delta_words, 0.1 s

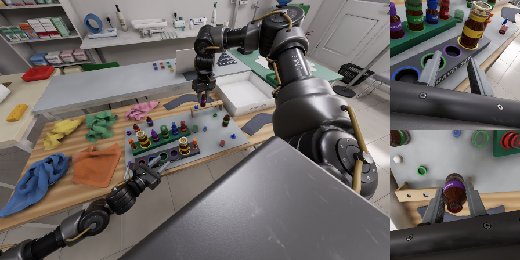R 45 452 582, 0 100 1, -88 0 -48, 32. L -149 559 267, 50 31 81, 85 1 -52, 43. Base. Head -36 51. Camera 637, 0 78 63, 100 0 0

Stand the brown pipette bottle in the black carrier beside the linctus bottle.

R left 34 near 53 tipnear 1 ccw 13 close 8 L right 0 tipaway 0 B500500500
